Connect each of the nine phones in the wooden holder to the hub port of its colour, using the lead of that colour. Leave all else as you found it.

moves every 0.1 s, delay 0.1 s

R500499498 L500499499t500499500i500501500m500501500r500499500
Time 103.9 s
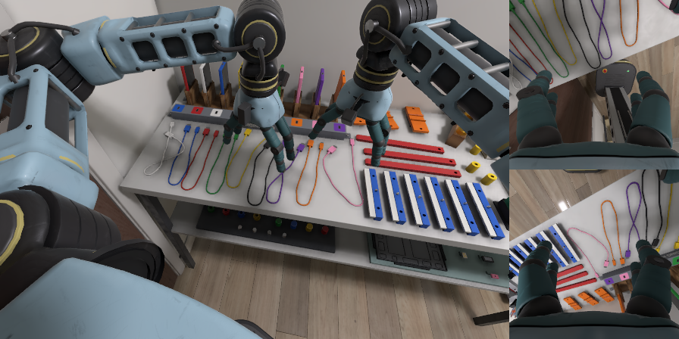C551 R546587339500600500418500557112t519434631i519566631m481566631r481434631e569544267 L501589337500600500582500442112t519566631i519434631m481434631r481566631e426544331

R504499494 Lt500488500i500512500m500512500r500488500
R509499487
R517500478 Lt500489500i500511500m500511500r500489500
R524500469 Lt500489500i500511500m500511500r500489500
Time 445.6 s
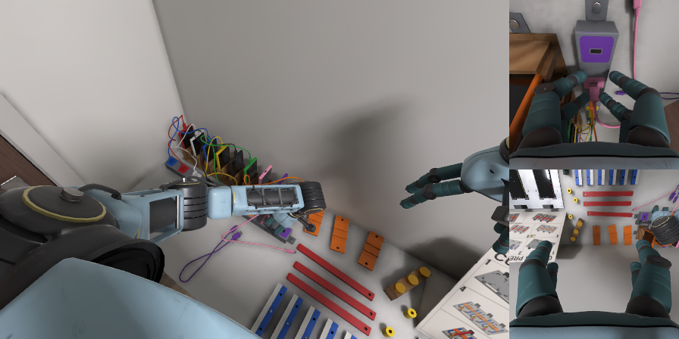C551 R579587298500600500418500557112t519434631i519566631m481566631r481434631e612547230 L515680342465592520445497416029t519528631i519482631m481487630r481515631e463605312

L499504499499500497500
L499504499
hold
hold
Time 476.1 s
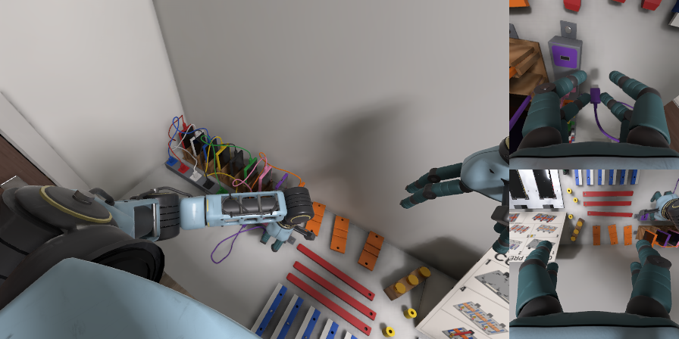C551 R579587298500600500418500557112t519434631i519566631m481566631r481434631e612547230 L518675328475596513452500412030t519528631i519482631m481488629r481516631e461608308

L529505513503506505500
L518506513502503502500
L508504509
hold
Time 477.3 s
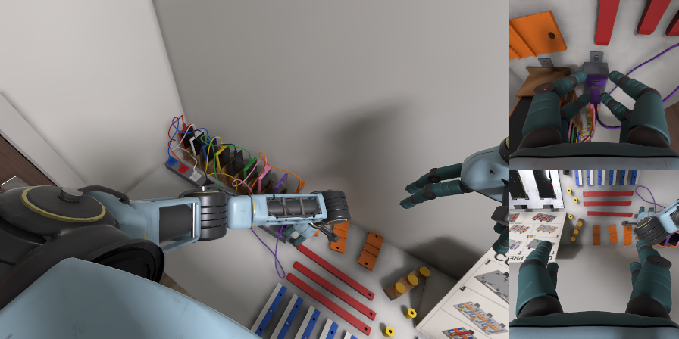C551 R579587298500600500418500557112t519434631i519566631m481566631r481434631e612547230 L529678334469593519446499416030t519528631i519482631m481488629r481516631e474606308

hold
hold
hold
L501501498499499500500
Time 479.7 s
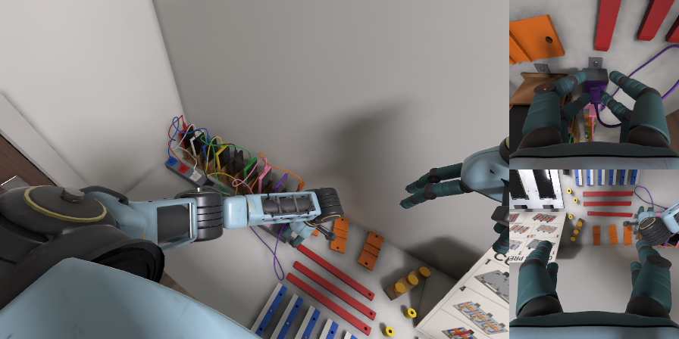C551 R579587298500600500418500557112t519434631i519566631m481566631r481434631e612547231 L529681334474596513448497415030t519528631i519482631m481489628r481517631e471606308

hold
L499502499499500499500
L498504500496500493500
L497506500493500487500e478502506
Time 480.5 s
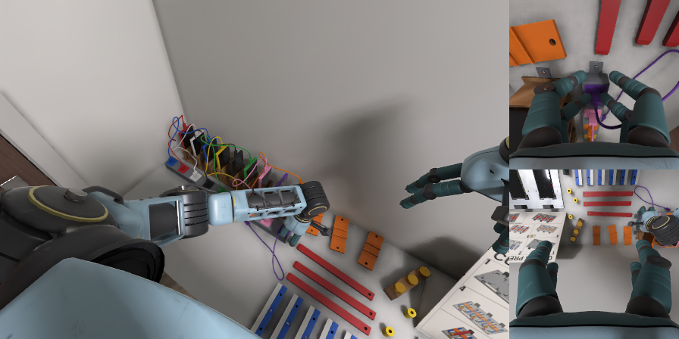C551 R579587298500600500418500557112t519434631i519566631m481566631r481434631e612547231 L528682334492600504448499415030t519528631i519482631m481488628r481516631e461608310

L498501499499500498500
L499497499
L499497499
hold
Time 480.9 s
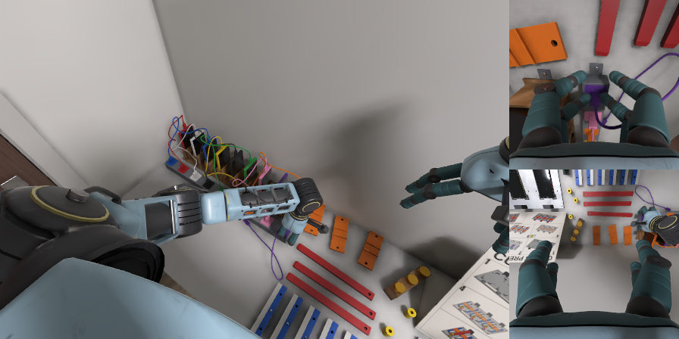C551 R579587298500600500418500557112t519434631i519566631m481566631r481434631e612547231 L528682334495600502448499415030t519528631i519482631m481488629r481517631e460608310

L499498499
hold
hold
Lm500494500r500506500
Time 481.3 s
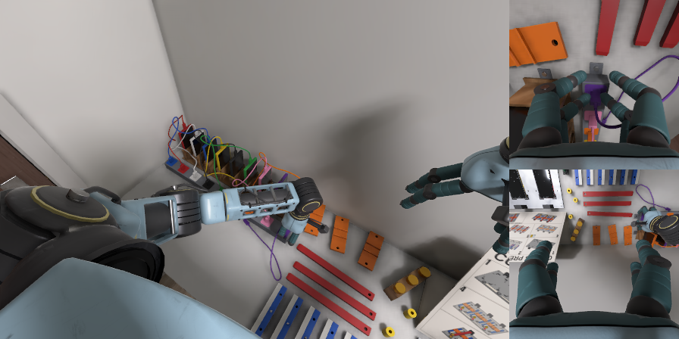C551 R579587298500600500418500557112t519434631i519566631m481566631r481434631e612547230 L528681334495600502448499415030t519528631i519482631m481488629r481516631e460608309

Lm500495498r500507499
hold
Lm500495500r500505500
Lm500498502r500500501
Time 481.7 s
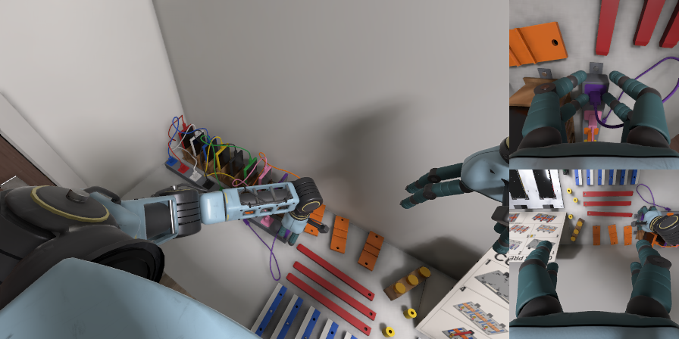C551 R579587298500600500418500557112t519434631i519566631m481566631r481434631e612547230 L528681334495600502448499415030t519528631i519482631m481484627r481522630e460608310

Lm500501502
hold
Lm500501502
Lr500499500
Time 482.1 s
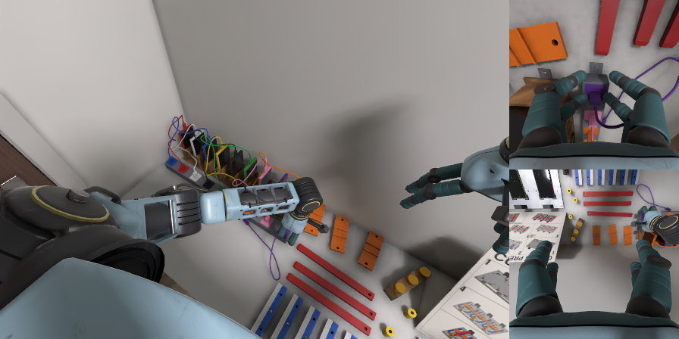C551 R579587298500600500418500557112t519434631i519566631m481566631r481434631e612547230 L528681334495600502448499415030t519528631i519482631m481483630r481522631e460608310

hold
hold
hold
Le501495507
Lt500499500r500499500e501491512
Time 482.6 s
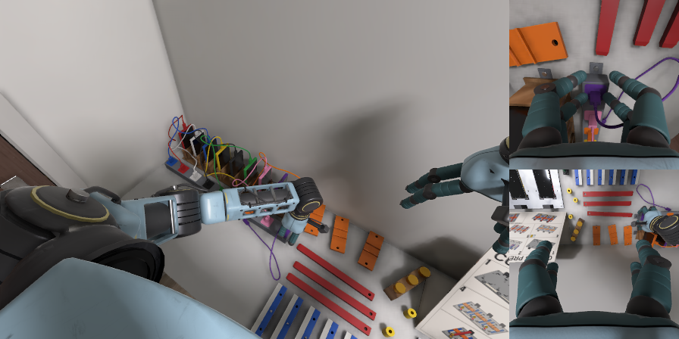C551 R579587298500600500418500557112t519434631i519566631m481566631r481434631e612547230 L528681334495600502448499415030t519528631i519482631m481483631r481521631e460607310

L499493499t500492500
L499483498t500494499i500510497m500509497r500490497
L497470495498499497500t500496500i500501500m500499500r500497500
L494459492496497493500t500496500i500499500
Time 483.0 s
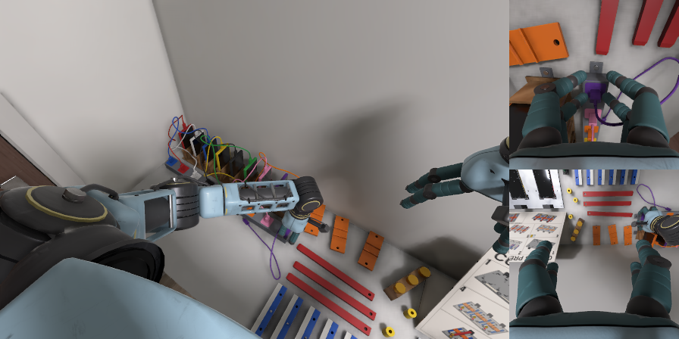C551 R579587298500600500418500557112t519434631i519566631m481566631r481434631e612547230 L528678333495600502448500415020t519522630i519486630m481486630r481517630e457605313

L482457488495496486500m500496501
L466462484495495478500t500496501m500498501
L450475482498496474500t500494498i500511496m500511496r500489496
L440491482500497473500t500488495i500523491m500522491r500478491
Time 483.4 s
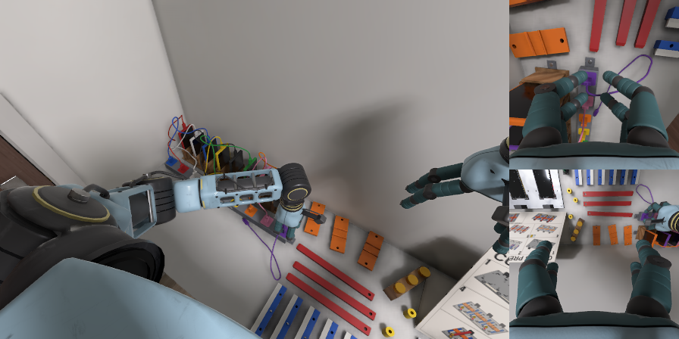C551 R579587298500600500418500557112t519434631i519566631m481566631r481434631e612547230 L521664329515599498453505412019t519518631i519483631m481483631r481518631e433602313

L440505486500495474500t500500501i500498501m500498501r500501501
L445513491497490474500t500504502r500508503
L457515499494484476500
L470514505491479478500
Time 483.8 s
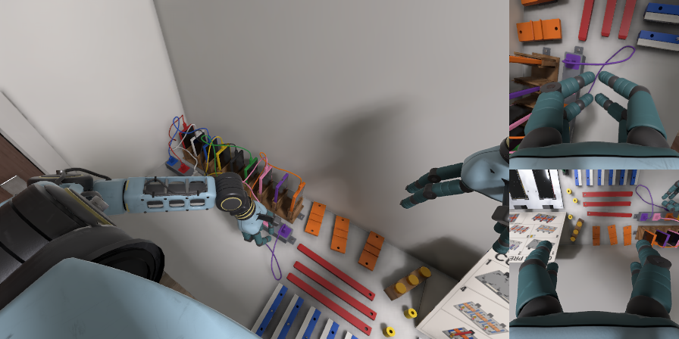C551 R579587298500600500418500557112t519434631i519566631m481566631r481434631e613547231 L503665325546589499464517408013t519516631i519487630m481486630r481514630e407587306

L481512510490476480500
L489511511489474481500m500499500
L493511512490473481500
L495510511492472482500e499505494
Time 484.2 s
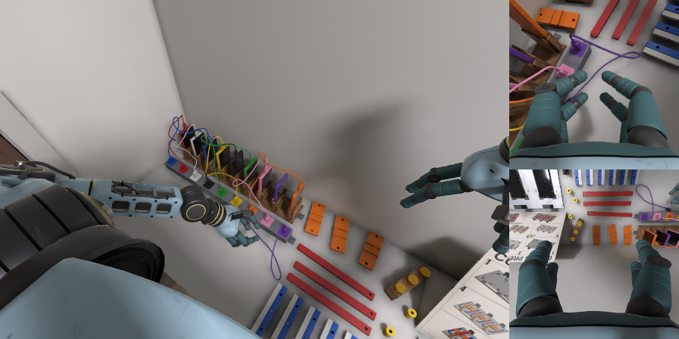C551 R579587298500600500418500557112t519434631i519566631m481566631r481434631e612547230 L496670328566575505497509400019t519518631i519483631m481483631r481517631e402583303

L496510510495471483500e499510490
L497509509497470483500e499519478
L498509507499470484500e500529463
L497509506502469486500e502533455
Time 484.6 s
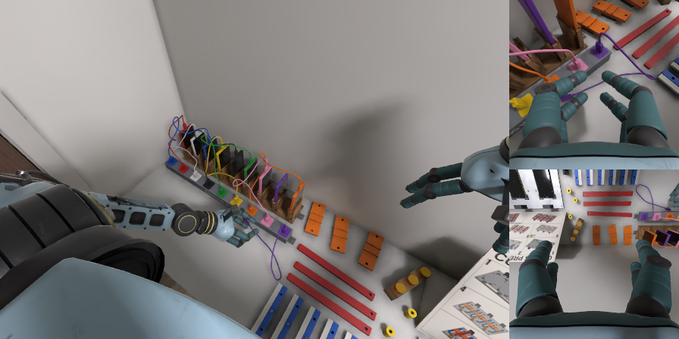C551 R579587298500600500418500557112t519434631i519566631m481566631r481434631e612547230 L496673333575561525533499405019t519518631i519483631m481482631r481517631e402588297

L496509505504468488500
L497508504506467491500
L499508503507466493500
L500507502507466494500
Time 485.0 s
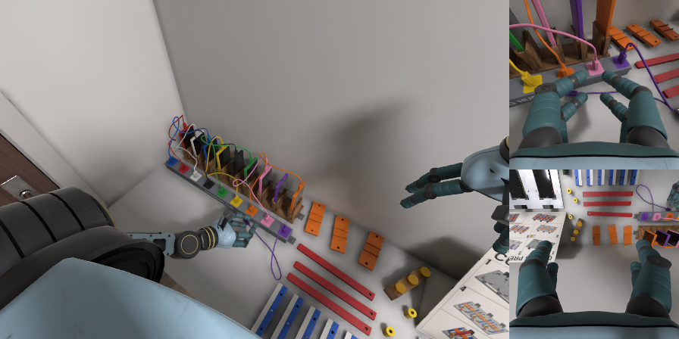C551 R579587298500600500418500557112t519434631i519566631m481566631r481434631e612547231 L494676336567548556566496425019t519518631i519483631m481482631r481517631e405600281

L501507502508466496500
L502506502508466497500
L503505501508469499500
L504503501507473499500
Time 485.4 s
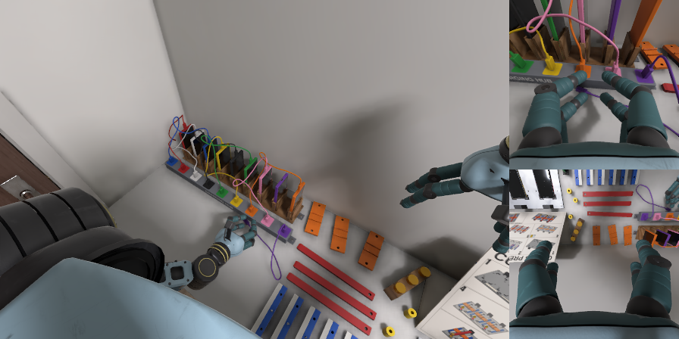C551 R579587298500600500418500557112t519434631i519566631m481566631r481434631e612547231 L493679338540539583591497458019t519518631i519483631m481482631r481517631e418611267

L504502501506479500500
L503501501504484500500
L502501500503490500500
L501500500501495500500
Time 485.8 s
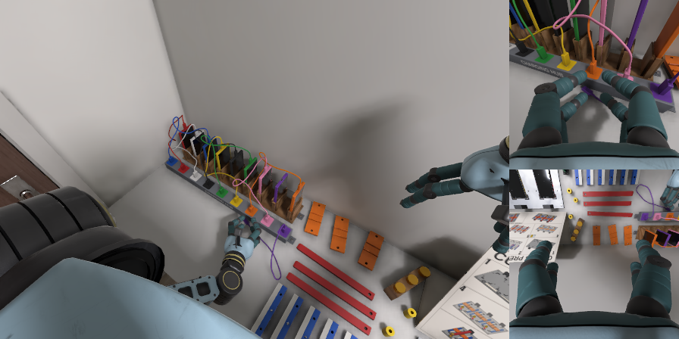C551 R579587298500600500418500557112t519434631i519566631m481566631r481434631e612547231 L493679339518534592598499481019t519518631i519483631m481482631r481517631e428616262

hold
hold
hold
Le496500511
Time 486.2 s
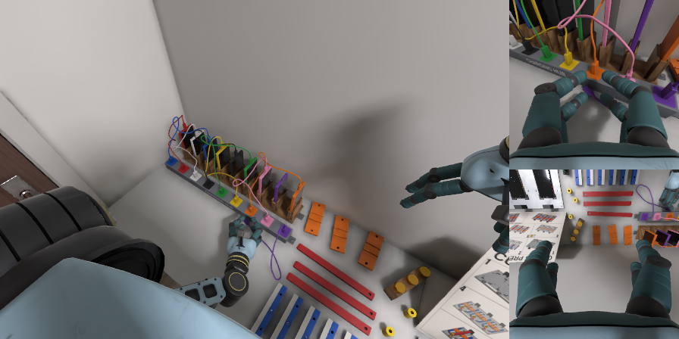C551 R579587298500600500418500557112t519434631i519566631m481566631r481434631e612547231 L494680339515533593599499484019t519518631i519483631m481482631r481517631e429616262

Le492499524
Le490498534
Le492496537
Le495496536
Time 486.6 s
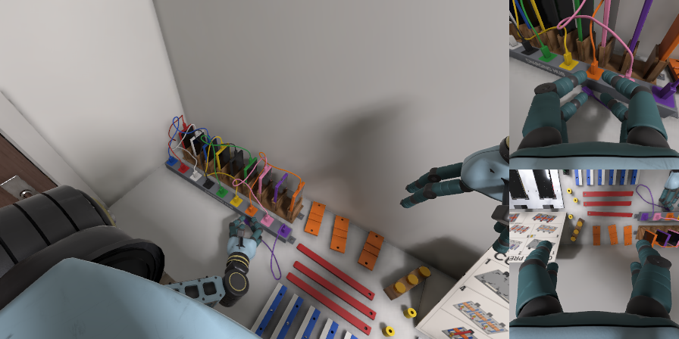C551 R579587298500600500418500557112t519434631i519566631m481566631r481434631e612547231 L494679339515533593599499484019t519518631i519483631m481482631r481517631e426616271

hold
hold
hold
hold
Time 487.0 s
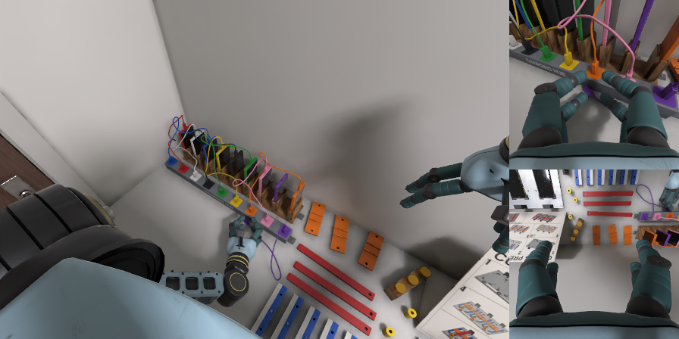C551 R579587298500600500418500557112t519434631i519566631m481566631r481434631e612547231 L494680339515533593599499484019t519518631i519483631m481482631r481517631e426615277

L500500500500498500500
L500501501501497500500
L501502502501495500500
L501503502501494500500
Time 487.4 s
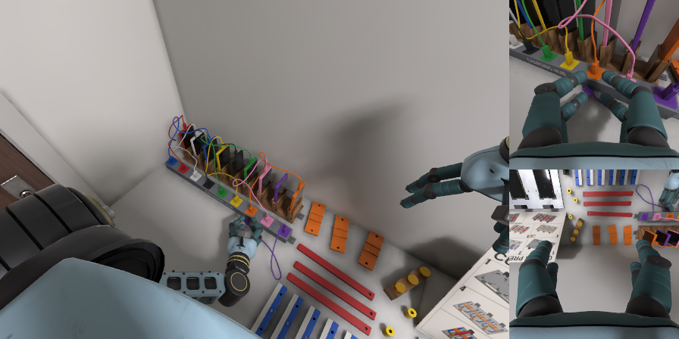C551 R579587298500600500418500558112t519434631i519566631m481566631r481434631e612547231 L494680340513533594599499486019t519518631i519483631m481482631r481517631e427616276

L502504503501492500500e516506500
L502505503500491500500
L502505504500491500500
L502505504500491500500
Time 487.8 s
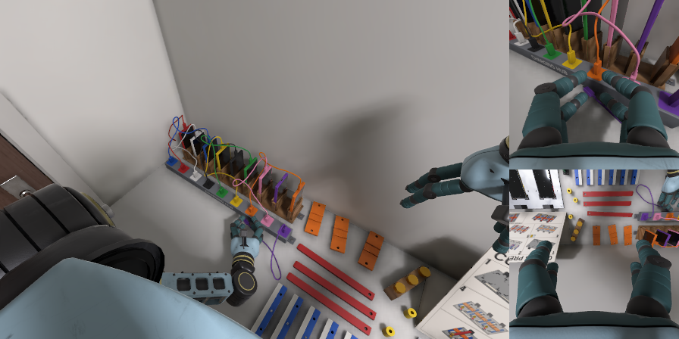C551 R579587298500600500418500557112t519434631i519566631m481566631r481434631e612547231 L494681341504532595600500496019t519518631i519483631m481482631r481517631e433618276

L502506504501491501500
L501507504501492501500
L501508503500493500500
L500508503500495500500
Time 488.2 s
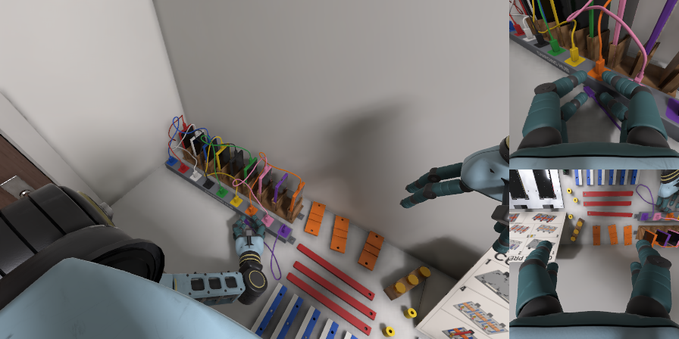C551 R579587298500600500418500557112t519434631i519566631m481566631r481434631e612547231 L495684343494531595600500506019t519518631i519483631m481482631r481517631e441620275

L500508501
L499506501
L498503500500499500500
L496501500500497500500
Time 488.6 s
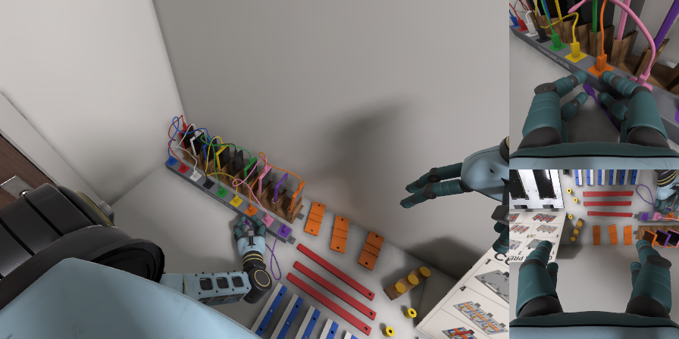C551 R579587298500600500418500557112t519434631i519566631m481566631r481434631e612547231 L495687343491531595600500510019t519518631i519483631m481482631r481517631e444620275

L493500499500495500500
L492500498500494500500
L491500496500493500500
L491500495500492500500
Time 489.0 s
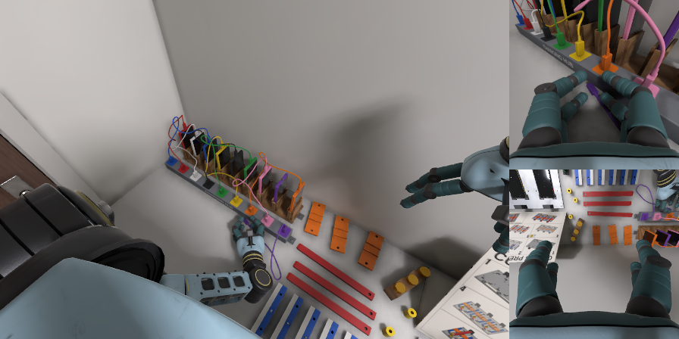C551 R579587298500600500418500557112t519434631i519566631m481566631r481434631e612547231 L492687343485531594599501515019t519518631i519483631m481482631r481517631e445620275

L493499495500492500500
L494499495500493500500
L496499496500495500500
L496500497500496500500
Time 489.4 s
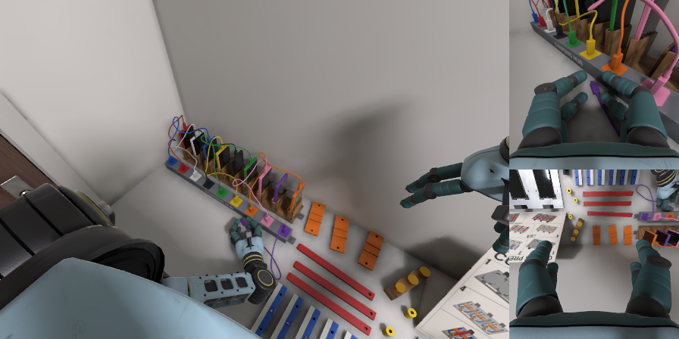C551 R579587298500600500418500557112t519434631i519566631m481566631r481434631e612547231 L490687342477531592597500524019t519518631i519483631m481482631r481517631e447621273

hold
hold
hold
hold
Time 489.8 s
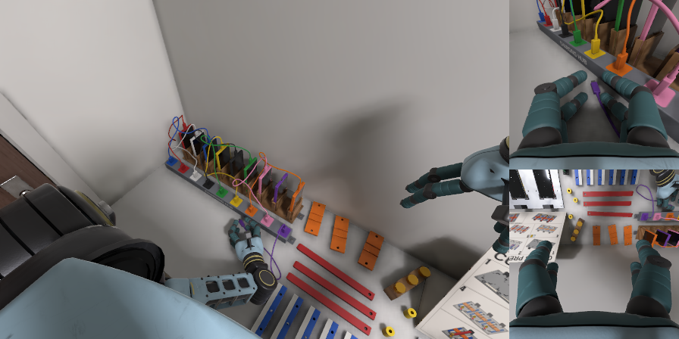C551 R579587298500600500418500557112t519434631i519566631m481566631r481434631e612547231 L489687341474531591596501527019t519518631i519483631m481482631r481517631e447621273

hold
L499499501500501500500
L499499504500502500500
L498499507500503500500
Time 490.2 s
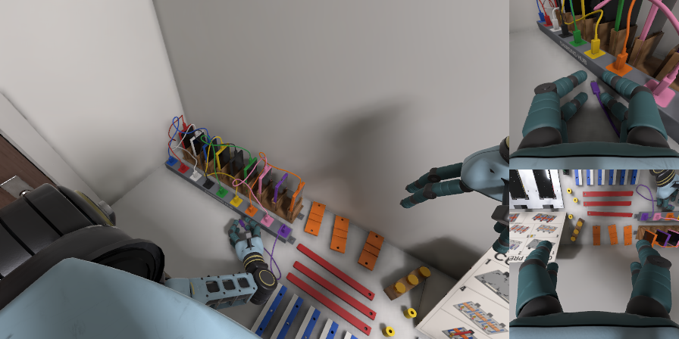C551 R579587298500600500418500557112t519434631i519566631m481566631r481434631e612547231 L489687342475531592596501526019t519518631i519483631m481482631r481517631e447621273

L497499509500503500500
L495499509500501500500
L494500507500498500500
L494500503500496500500
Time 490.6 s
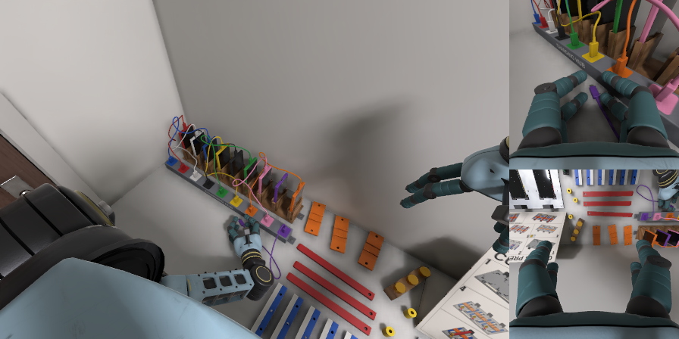C551 R579587298500600500418500557112t519434631i519566631m481566631r481434631e612547231 L488687345477531592597501524019t519518631i519483631m481482631r481517631e446621274

L495500500500496500500
L497500499500496499500
L498500499
L499500499500498500500
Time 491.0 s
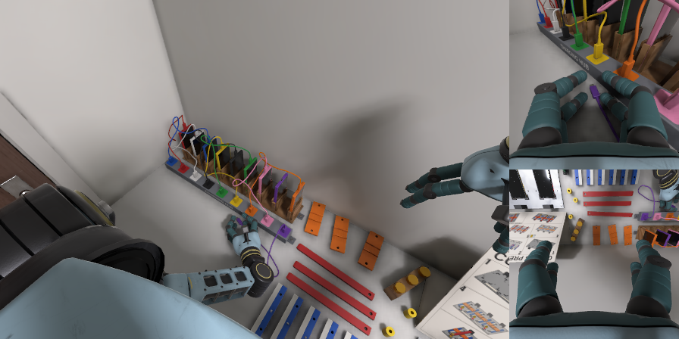C551 R579587298500600500418500557112t519434631i519566631m481566631r481434631e612547231 L487687345473531591596500529019t519518631i519483631m481482631r481517631e447621274

hold
hold
hold
L500499501
